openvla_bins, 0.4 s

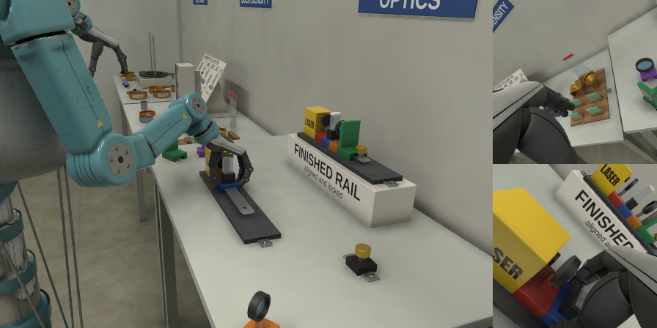R -43 43 1083, 0 94 33, 94 -11 33, 49, tips 15 10 125, 21 73 126, 4 74 126. L -416 -276 1271, -1 93 36, -65 27 -71, 96, tips 15 12 123, 21 -106 124, 4 -106 125. Base. Camera 466, 1 -93 -36

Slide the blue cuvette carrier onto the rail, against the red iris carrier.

129 107 116 128 128 128 166 128 121 128 128 137 128 128 137 128 128 128 128 128 128 128 255 128 128 128 128 128 128 128 128 128 128 128 128
